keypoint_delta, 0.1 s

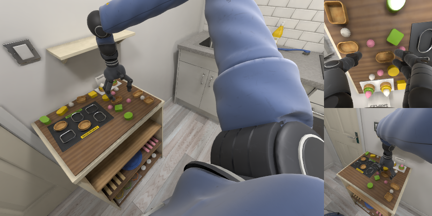R -244 482 603, 0 100 1, -78 0 -63, 87, tips 0 -55 177, 15 54 178, -15 54 178. Base. Camera 564, 0 71 70, 100 0 0

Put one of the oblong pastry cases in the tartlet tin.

R545501533501500510503502494t500500500i500500500m500500500 B500500500
